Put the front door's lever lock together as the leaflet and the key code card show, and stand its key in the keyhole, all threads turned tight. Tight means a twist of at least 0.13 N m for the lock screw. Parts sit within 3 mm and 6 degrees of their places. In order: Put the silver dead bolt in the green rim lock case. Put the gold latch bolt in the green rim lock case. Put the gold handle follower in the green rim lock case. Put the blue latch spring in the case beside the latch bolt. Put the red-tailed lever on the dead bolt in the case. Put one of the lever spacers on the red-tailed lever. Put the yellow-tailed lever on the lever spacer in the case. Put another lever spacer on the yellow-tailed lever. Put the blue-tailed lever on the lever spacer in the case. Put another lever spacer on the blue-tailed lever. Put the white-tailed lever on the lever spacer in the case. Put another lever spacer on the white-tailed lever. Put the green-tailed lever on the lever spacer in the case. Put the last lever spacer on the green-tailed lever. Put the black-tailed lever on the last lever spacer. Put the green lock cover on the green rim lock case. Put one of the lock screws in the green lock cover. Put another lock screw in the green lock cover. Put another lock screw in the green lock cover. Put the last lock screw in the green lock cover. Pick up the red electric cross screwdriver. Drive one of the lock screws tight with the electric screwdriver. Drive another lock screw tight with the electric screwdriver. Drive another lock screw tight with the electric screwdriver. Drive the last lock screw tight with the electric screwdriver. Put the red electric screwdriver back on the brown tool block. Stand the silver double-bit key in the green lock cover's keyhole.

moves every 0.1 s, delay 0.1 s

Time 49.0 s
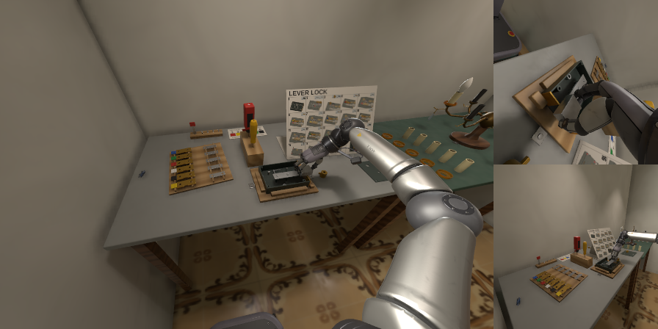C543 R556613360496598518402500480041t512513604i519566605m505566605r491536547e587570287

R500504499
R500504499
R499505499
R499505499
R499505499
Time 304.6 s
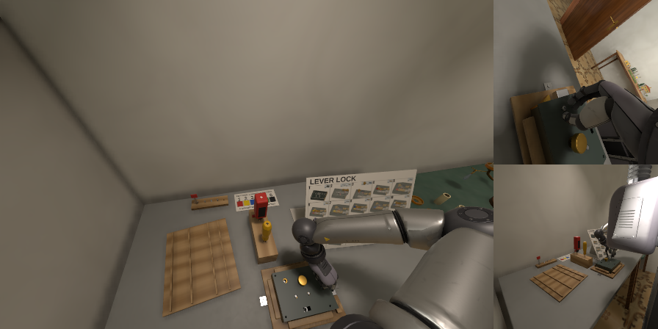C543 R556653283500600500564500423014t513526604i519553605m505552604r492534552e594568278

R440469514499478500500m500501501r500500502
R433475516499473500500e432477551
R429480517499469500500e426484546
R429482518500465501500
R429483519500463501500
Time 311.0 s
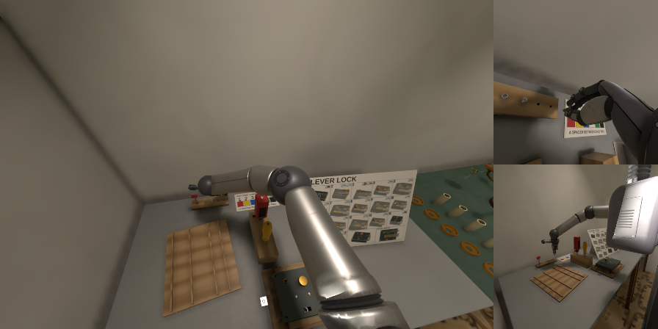C543 R474653362500600500540500592003t513533604i520549605m505547605r492535551e524573308

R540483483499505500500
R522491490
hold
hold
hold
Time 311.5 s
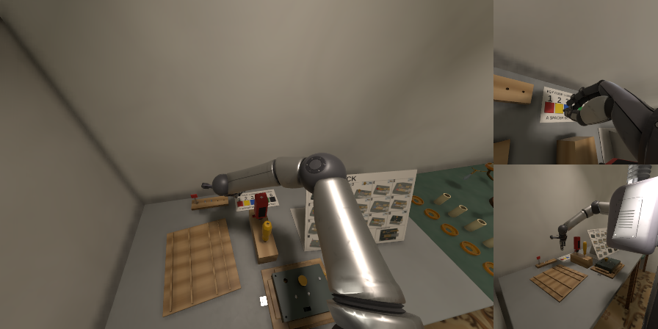C543 R489646356499600500546500589003t513533604i520549605m505547605r492535551e538564308

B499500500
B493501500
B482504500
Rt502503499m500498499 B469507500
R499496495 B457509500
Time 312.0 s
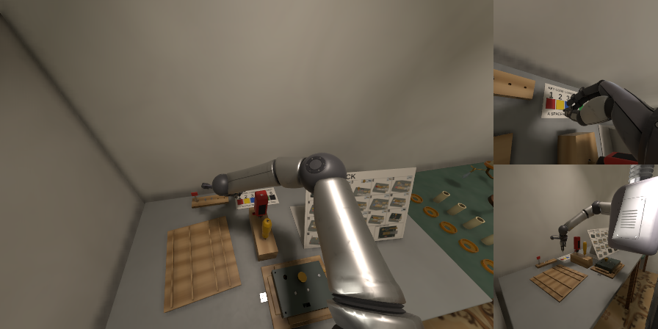C544 R489646355500600499546501589003t513533604i520549605m505547605r492535551e538563308

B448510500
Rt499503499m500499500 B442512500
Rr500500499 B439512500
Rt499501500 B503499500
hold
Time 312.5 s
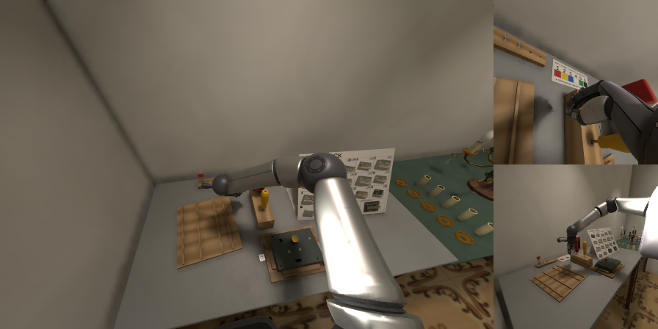C543 R489645356500600500546500589000t513536603i520547604m505546604r492535551e539564312

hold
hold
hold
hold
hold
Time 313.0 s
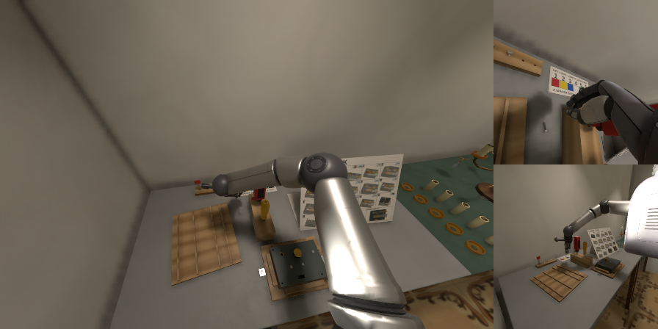C544 R489647353499600499546502589000t513536603i520547604m505546605r492535551e538563303

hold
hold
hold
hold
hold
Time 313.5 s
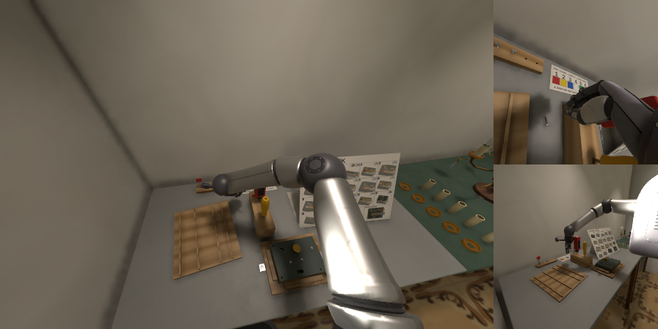C543 R489646356500600499546501589000t513536603i520547604m505546605r492535550e538564307

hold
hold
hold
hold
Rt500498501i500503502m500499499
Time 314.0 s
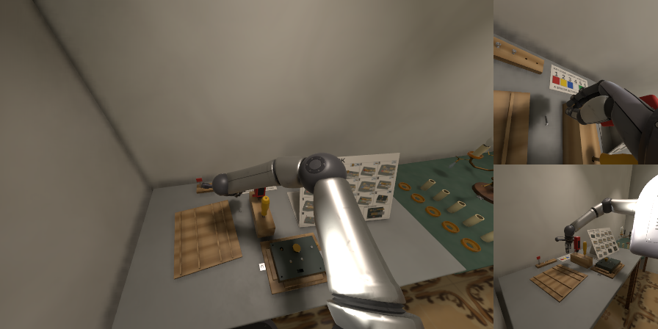C543 R489646356500600500546500589000t513536603i520547604m505546605r492535550e538564308

Rt499486503i499515503m499493491r500500501
Rt499471503i497528502m499487476r500499502
Rt500464501i495531499m499490468r500499504
Rt501467498i496526497m500498468r500499504
Rt501479497i496515497m501503480
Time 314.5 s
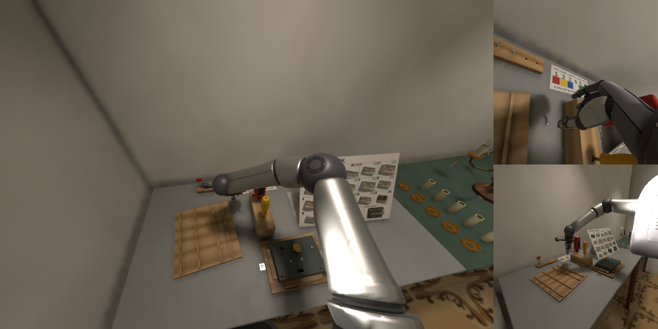C543 R489646356500600500546500589035t512507607i516576607m504533577r492534553e538564308

Rt500487497i497508498
Ri498504499
hold
Rt500501500i500497501
R500494498500504500500t500508500i500489497
R500488497500509500500t500511496i500489496
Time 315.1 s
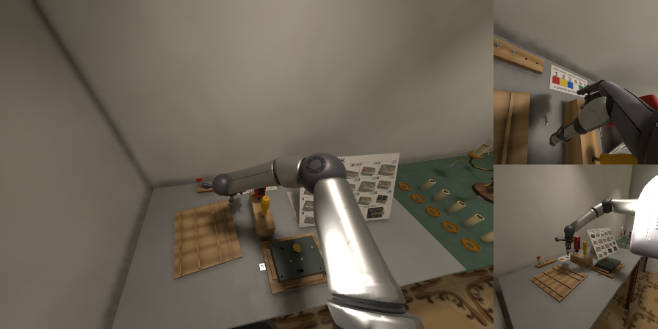C543 R489646356500600500546500589060t513490603i513589604m505537562r492534555e538564308

R502497496500517500500t500514490i500487488
R506515495500525500500t500513487i500489488
R506537495500532499500t500512490i500490492
R505552496500535499500t501511495i501490497
R502555497500531499500t501511498i501489499
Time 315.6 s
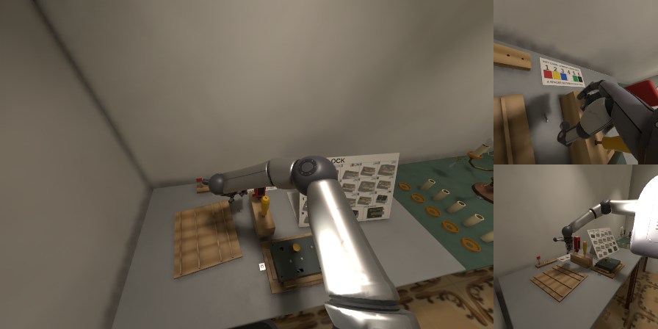C543 R491649355499600500569501572030t513509592i513568592m505537562r492534555e534567309

R501550498500524500500t501509500i501494500
R500535498501515500500t500502499i500499499m500500499r500500499
R500518498i501497500m500499500r500500501
Rt500502500i500499500m500500501
Rt500498500i501496500m500500499r500500499
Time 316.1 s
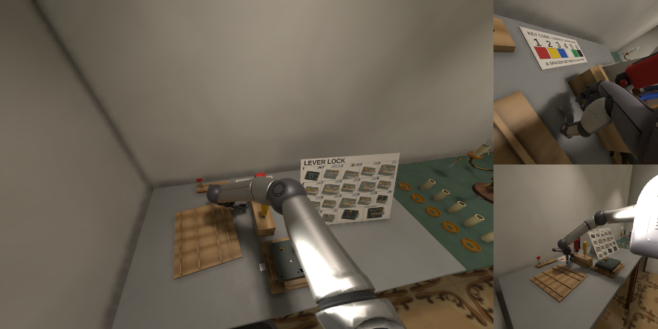C543 R491668354500600500589500546016t514519591i514559591m505537562r492534555e524584308

R500499499500500500500t500503500i500498500m500501500r500501500
Ri500499500
Ri500498499m500500499r500500499
R499500499500502500500t501502500i499500500m500500501r500499500
R499501499500505500500t500501499i500497499m500500499r500500499
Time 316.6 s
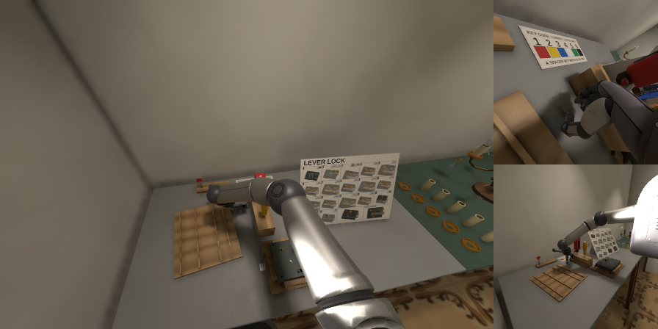C543 R491668354500600500589500545012t514521590i515556591m505537562r492534555e523584308

R500502499500506500500t501502500i500500501m500500501r500500501
R500503500500506500500t500501500i500498500m500500499r500501500
R500504500500504500500i500501501m500500501r500500501
R500506499
R500507499i500501500
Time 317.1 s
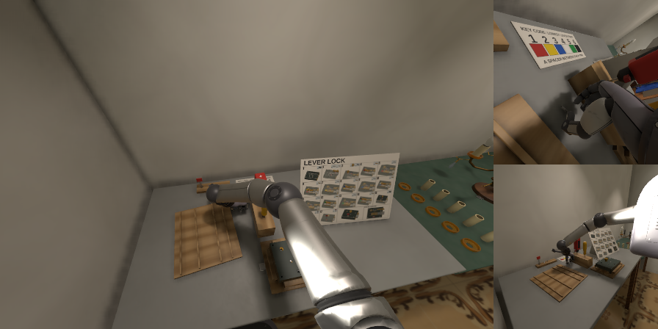C543 R491670354500600500592500538010t514523590i515555592m505537562r492534555e522586307

R500509499
R499508499
R499507499
R500505499
R500503499
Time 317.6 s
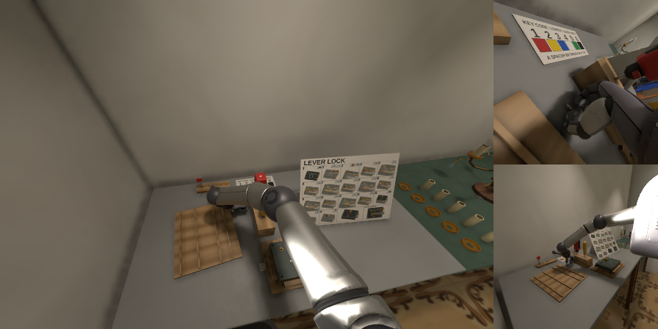C543 R491673354500600500593500538010t514523590i515556592m505537562r492534556e520589306

hold
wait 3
R500500499
R500501499
hold
R499501499
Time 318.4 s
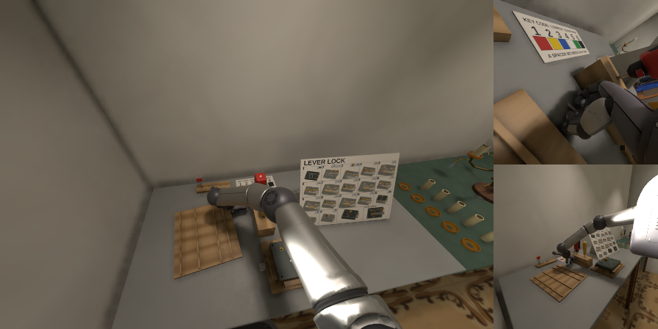C543 R492675354500600500593500538010t514523590i515556592m505537562r492534556e520590306

hold
hold
hold
Rt500505500i500495500
hold
hold
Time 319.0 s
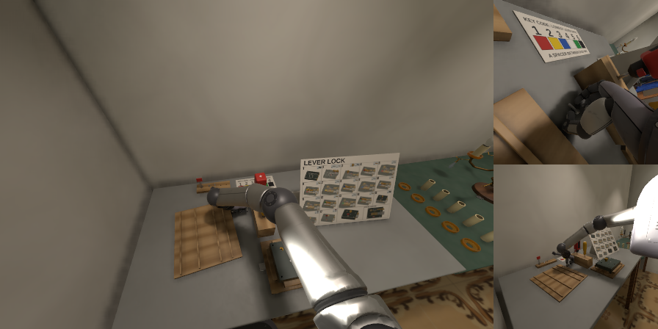C543 R491675354500600500593500538009t514524590i515555591m505537562r492534556e520590306

Ri500495500
Ri500495500
Rt500497500i501495500
Rt500496500i501495500
Ri500495500
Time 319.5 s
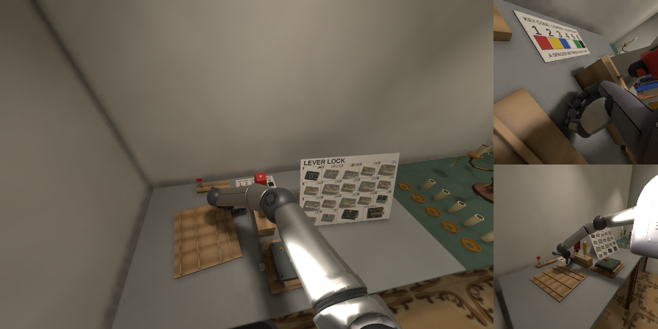C543 R491675354500600500592500538002t514527590i516547591m505537562r492534556e520590306

Rt500501500i499500500
Rt500505499i500499499m500500498r500500498
Rt501506498i501498498m500500497
Rr500500497
Rt500503499i500497499m500500497
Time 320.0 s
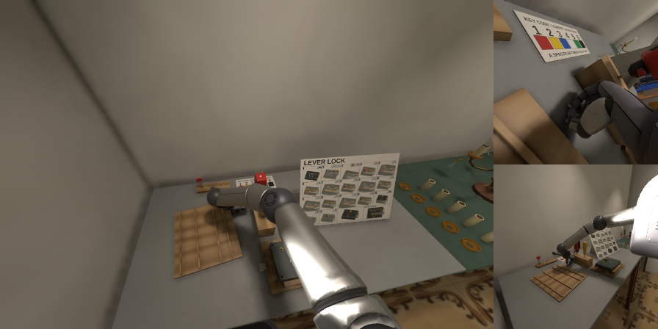C543 R491675354500600500593500538000t515529589i516543590m505537560r492534554e520590306

R500500499m500500497r500500498
R500501499t500502500r500500498
Rt500503500m500500497r500500498
Ri500497499r500500498
Rm500500498r500500498
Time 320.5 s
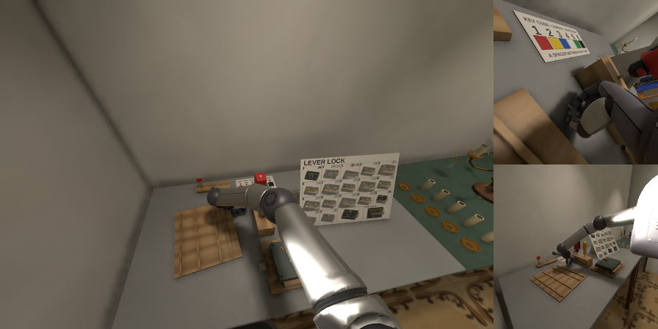C543 R491675354500600500593500538000t515530589i516543591m505537557r492534551e520590306

Rm500501498r500501498
hold
hold
hold
R500501499
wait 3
R500499499
R501498499
R501496500
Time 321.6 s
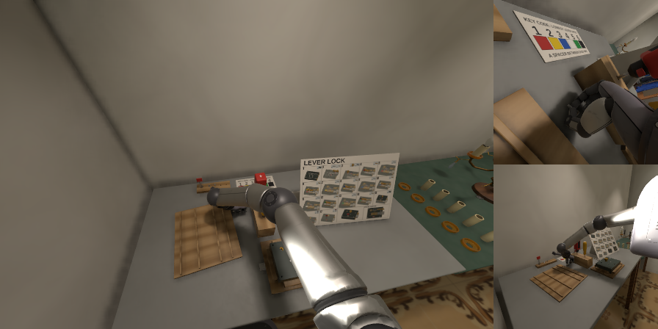C543 R491675354500600500592500538000t515531589i516543591m505538554r492535549e520590306

R500494500
R500491500t500504499i501495497r500501499
R499487497
R498482486500501500500
R495479472500502500500
